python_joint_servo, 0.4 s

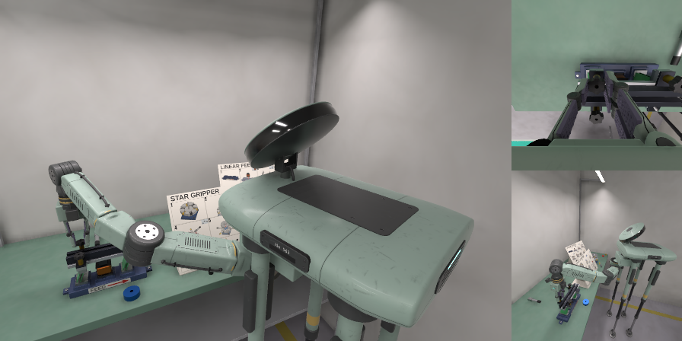R joints -69 107 75 54 -95 -112 -153, 699 410 1025, 0 0 -100, -26 -97 0, 26. Torso joints 604. Base. Camera -290 526 1580, 69 -64 -33, -68 -74 3
arm.servo_j([-1.204, 1.861, 1.306, 0.937, -1.664, -1.950, -2.669])
arm.gripper.move(0.026)
torso.move(0.604)
base.move(0.000, 0.000, 0.000)

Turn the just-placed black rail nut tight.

arm.servo_j([-1.210, 1.854, 1.299, 0.953, -1.659, -1.945, -1.822])
arm.gripper.move(0.000)
torso.move(0.605)
